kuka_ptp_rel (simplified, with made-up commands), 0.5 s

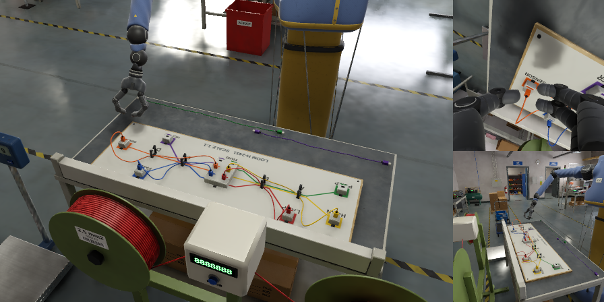R joints 51 95 -95 99 -18 -14 -11, 535 -848 125, 47 -17 -87, -10 97 -24, 27, tips 0 -25 158, 15 24 160, -15 24 160. Torso joints 931. Base. Camera 1975 -198 1184, -76 -10 -64, -13 99 0

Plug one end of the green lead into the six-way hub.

PTP_REL {A1 3.37, A2 2.14, A3 0.39, A4 1.58, A5 -18.06, A6 -0.96, A7 -22.09}
GRIP(26.8)
